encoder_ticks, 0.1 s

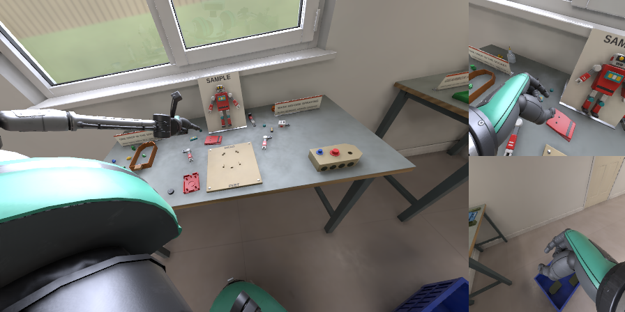R joints 45 99 -35 126 39 -74 145, 526 -469 193, 69 4 -72, 5 -100 0, 16, tips 15 25 124, 15 69 126, 7 43 74, -10 40 66, -21 39 60. L joints 45 112 -64 113 22 -37 162, 473 608 101, 71 -6 -70, -9 -100 0, 14, tips 15 -26 124, 15 -68 125, 7 -43 74, -10 -41 66, -21 -39 59. Torso joints 168. Base. Head 40 34. Camera 165 57 463, 49 53 -69, 63 -76 -14
2556,3173,1644,3477,2492,1211,3698,16,15,25,124,15,69,126,7,43,74,-10,40,66,-21,39,60,2561,3324,1322,3328,2293,1632,3887,14,15,-26,124,15,-68,125,7,-43,74,-10,-41,66,-21,-39,59,168,0,0,2048,2504,2439

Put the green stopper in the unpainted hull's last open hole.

2555,3171,1644,3477,2491,1211,3698,16,15,25,124,15,68,126,7,43,74,-10,40,66,-22,39,59,2665,3353,1203,3296,2301,1655,3873,15,15,-26,125,15,-67,125,7,-43,74,-10,-41,66,-22,-40,59,168,0,0,2048,2504,2439
